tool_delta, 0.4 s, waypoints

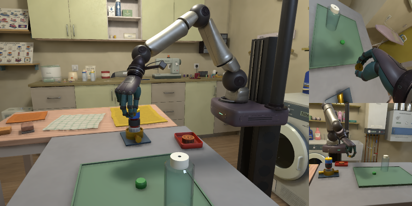R -83 196 700, -1 100 0, -38 0 -92, 21, tips 15 28 124, 24 63 125, 6 65 125, -10 42 57, -22 41 51. Base. Camera 1187, 0 22 97, 100 0 0

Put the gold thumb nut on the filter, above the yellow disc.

R458412444500501482485t501519494i498491497m500490496r500501499l500500500 B500500500
